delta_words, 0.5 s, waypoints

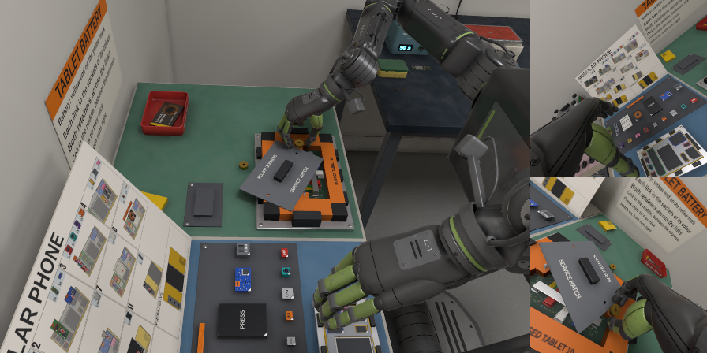R 126 668 752, 1 100 -1, -100 1 -4, 26, tips 16 26 124, 24 67 126, 7 67 125, -10 40 66, -21 39 60. L 158 461 245, 0 100 0, 100 0 3, 96, tips 15 12 123, 21 -106 124, 4 -106 125, -13 -107 122, -28 -104 102. Base. Camera 710, 5 73 69, 100 -7 0

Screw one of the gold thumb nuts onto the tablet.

R left 1 near 1 tipaway 1 cw 61 open 1t500500500i500500500m500500500r500500500l500500500 L left 1 down 1 near 1 B500500500
